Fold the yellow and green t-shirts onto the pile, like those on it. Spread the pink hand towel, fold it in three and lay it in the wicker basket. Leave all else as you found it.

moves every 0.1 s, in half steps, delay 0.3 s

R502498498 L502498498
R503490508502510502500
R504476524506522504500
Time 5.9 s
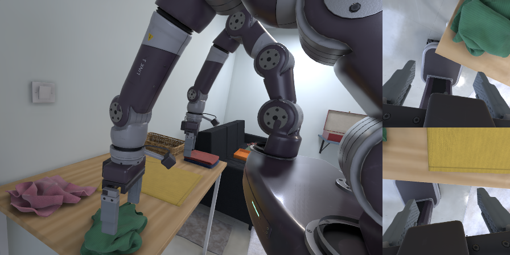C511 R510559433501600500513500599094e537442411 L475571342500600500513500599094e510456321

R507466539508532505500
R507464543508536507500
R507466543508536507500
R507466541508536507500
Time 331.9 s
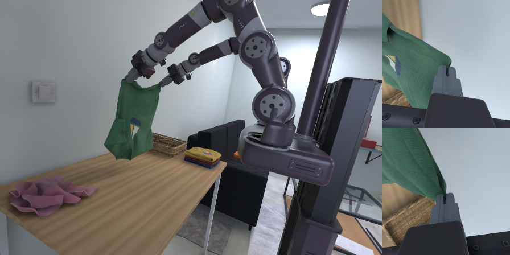C511 R459497513427564523443424532003e564437479 L433497453433564537449424541003e528430401

hold
hold
hold
hold
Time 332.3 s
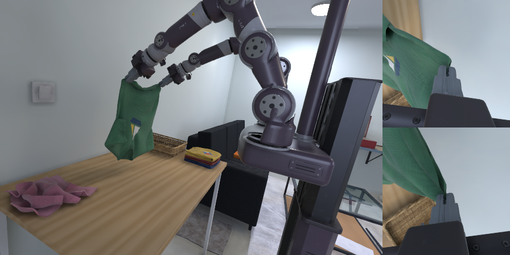C511 R459497513427564523443424532003e564437479 L433497453433564537449424541003e528430401

hold
hold
hold
hold
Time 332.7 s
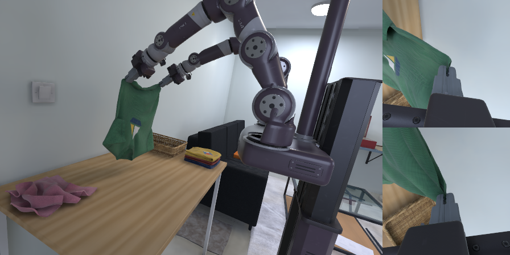C511 R459497513427564523443424532003e564437479 L433497453433564537449424541003e528430401

hold
hold
hold
hold
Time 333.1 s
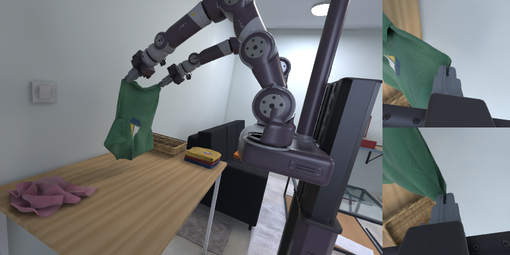C511 R459497513427564523443424532003e564437479 L433497453433564537449424541003e528430401

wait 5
R473498512502500504500 L473510510502498504500
R444500524503500508500 L442522522503498508500
R427504533505502512500 L424530527503498510500
R427504535507502513500 L424530527503500510500
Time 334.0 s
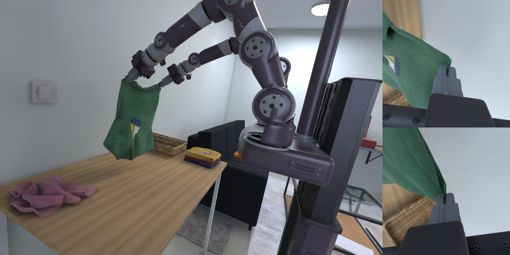C511 R459497513427564523443424532003e564437479 L433497453433564537449424541003e528430401

R432498531507500515500 L428526525503500510500
R436496529505500514500 L432524523505500510500
R434496531505502514500 L432524525505498512500
R436504529505502510500 L434530525503498510500
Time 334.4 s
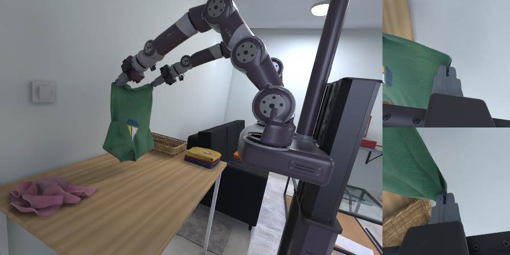C511 R444498520423558526449419529003e551446484 L417504458429560537454420539003e514441408

R459528519502500502500 L457550517500500500500
R485554507498500494500 L484570505495500492500
R502566498495500488500 L502578498493500485500
R510566495495500486500 L510578497491500483500
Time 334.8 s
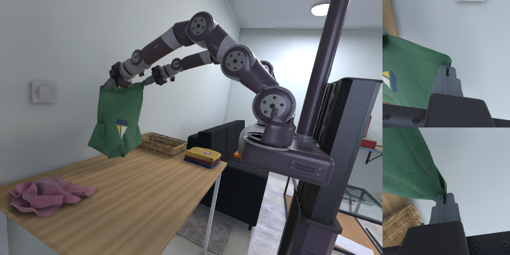C511 R430499526419552528455415527003e541456488 L403510463425555538458417537003e504454412

R527562490493500481500 L525570488491500483500
R543560481493500479500 L543562481489500481500
R556554476493500479500 L556556476489500481500
R560554474491500479500 L558554474489500481500
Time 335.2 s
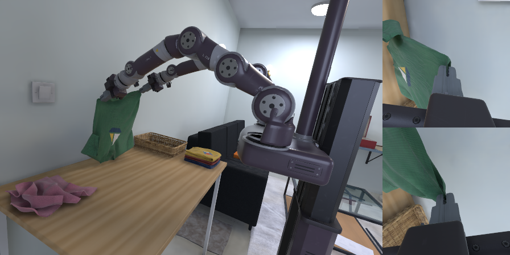C511 R430513526424560526447420530003e538460489 L403527463432565535449424541003e500461414

R560554474491500479500 L558554474489500479500
R556556476491498479500 L556554476489500479500
R556556476494498477500 L554556476489500479500
R556556476494500477500 L554556476491500481500
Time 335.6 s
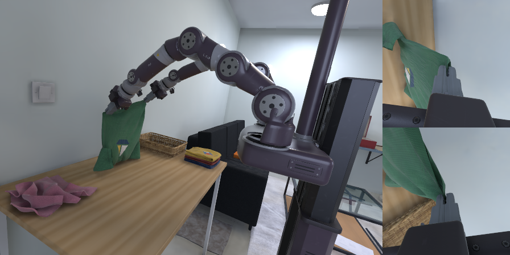C511 R441525522434571522437431534003e541457487 L414539459441575530440435546003e502459414

R560558472492500477500 L558558474489500479500
R564560473492500477500 L560558472489500479500
R566560473492500477500 L562560472489500479500
R566562473492500477500 L562562472489500479500
